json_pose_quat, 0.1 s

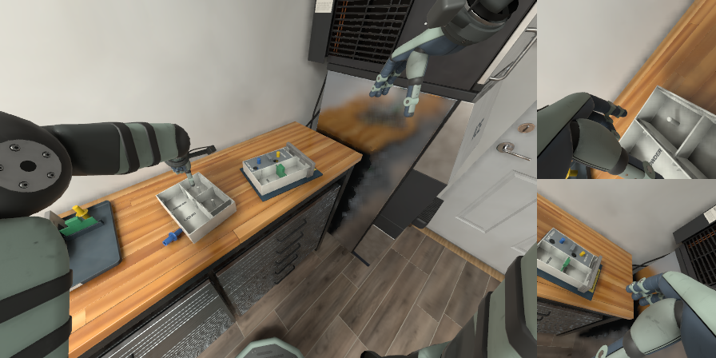R 445 -288 1456, 0 1 -100, 100 0 0, 81, tips 13 -10 103, 18 89 104, 3 90 105, -11 90 102. L 611 192 1178, -1 0 -100, -86 -50 1, 54, tips 12 6 105, 15 -86 105, 5 -35 64, -9 -32 59. Base. Head -8 43. Camera 136 -14 1579, 72 -10 -68, -14 -99 0
{"right": {"position": [0.445, -0.288, 1.456], "rotation": [0.003, -0.708, -0.707, -0.002], "gripper": 0.081, "thumb": [0.013, -0.010, 0.103], "index": [0.018, 0.089, 0.104], "middle": [0.003, 0.090, 0.105], "ring": [-0.011, 0.090, 0.102]}, "left": {"position": [0.611, 0.192, 1.178], "rotation": [0.001, 0.867, -0.497, -0.003], "gripper": 0.054, "thumb": [0.012, 0.006, 0.105], "index": [0.015, -0.086, 0.105], "middle": [0.005, -0.035, 0.064], "ring": [-0.009, -0.032, 0.059]}, "base": [0.000, 0.000, 0.000], "head": [-0.141, 0.752]}

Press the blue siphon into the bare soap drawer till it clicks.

{"right": {"position": [0.446, -0.286, 1.457], "rotation": [0.002, -0.708, -0.707, -0.001]}, "left": {"position": [0.612, 0.194, 1.177], "rotation": [0.002, 0.868, -0.497, -0.003], "gripper": 0.061, "thumb": [0.012, 0.011, 0.103], "index": [0.013, -0.089, 0.104], "middle": [0.005, -0.036, 0.063], "ring": [-0.009, -0.034, 0.056]}}
